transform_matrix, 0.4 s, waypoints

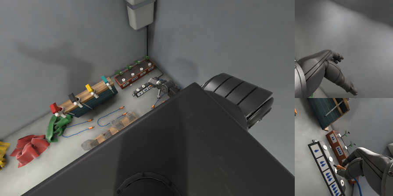R 428 -291 112, 34 -16 -93, 88 41 25, 3, tips 15 27 104, 13 48 106, 5 38 53, -9 36 47, -19 35 43. L 434 281 710, 77 -56 -31, -60 -80 -3, 81, tips 13 10 103, 18 -89 104, 3 -89 105, -11 -90 102, -24 -88 86. Base. Head -34 66. Camera 101 -33 783, 34 -23 -91, -56 -83 0
right matrix: -0.341 0.877 0.338 0.428 0.898 0.410 -0.159 -0.291 -0.278 0.249 -0.928 0.112; gripper: 0.003; thumb: 0.015 0.027 0.104; index: 0.013 0.048 0.106; middle: 0.005 0.038 0.053; ring: -0.009 0.036 0.047; little: -0.019 0.035 0.043
left matrix: 0.227 -0.596 0.770 0.434 -0.208 -0.802 -0.560 0.281 0.952 -0.033 -0.306 0.710; gripper: 0.081; thumb: 0.013 0.010 0.103; index: 0.018 -0.089 0.104; middle: 0.003 -0.089 0.105; ring: -0.011 -0.090 0.102; little: -0.024 -0.088 0.086
base: 0.000 0.000 0.000
head: -0.593 1.148

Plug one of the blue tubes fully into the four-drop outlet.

right matrix: -0.360 0.842 0.401 0.457 0.732 0.522 -0.438 -0.324 -0.578 0.136 -0.804 0.110; gripper: 0.000; thumb: 0.015 0.045 0.098; index: 0.017 0.029 0.099; little: -0.018 0.035 0.043
left matrix: 0.228 -0.596 0.770 0.434 -0.207 -0.802 -0.560 0.281 0.952 -0.032 -0.306 0.710
